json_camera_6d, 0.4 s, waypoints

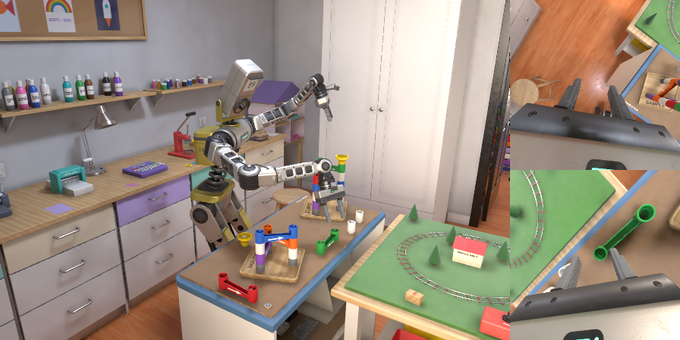R 317 187 1560, 25 97 4, -91 25 -33, 54. L 399 -279 2110, 39 88 28, -23 39 -89, 50. Base. Camera 780, -2 -95 -31
{"right": {"position": [0.317, 0.187, 1.560], "rotation": [0.326, -0.044, -0.944, -0.911, 0.253, -0.326], "gripper": 0.054}, "left": {"position": [0.399, -0.279, 2.110], "rotation": [0.890, -0.288, -0.355, -0.230, 0.389, -0.892], "gripper": 0.050}, "base": [0.000, 0.000, 0.000]}

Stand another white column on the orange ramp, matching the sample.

{"right": {"position": [0.353, 0.181, 1.603], "rotation": [0.631, -0.089, -0.771, -0.711, 0.331, -0.620], "gripper": 0.054}, "left": {"position": [0.399, -0.279, 2.110], "rotation": [0.890, -0.287, -0.355, -0.230, 0.389, -0.892], "gripper": 0.050}, "base": [0.000, 0.000, 0.000]}
